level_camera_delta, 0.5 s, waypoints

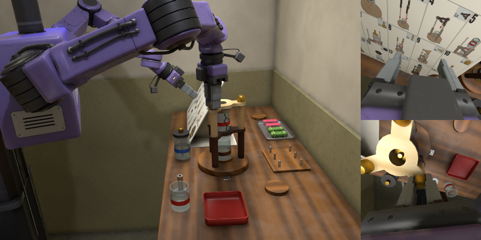R 79 300 907, 0 100 0, 44 0 -90, 23. L 18 353 1236, 69 71 17, 24 0 -97, 80. Camera 541, -2 36 93, 100 7 0

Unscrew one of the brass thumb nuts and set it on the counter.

R500500500500349500489 L500500500
